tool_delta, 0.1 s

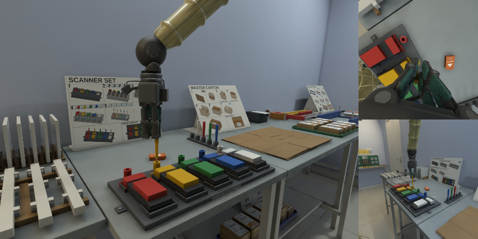R -79 158 615, 0 100 0, 14 0 99, 11. Base. Camera 297, 0 19 98, 100 -2 0

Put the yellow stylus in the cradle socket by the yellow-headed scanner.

R500500503500500500489 B500500500
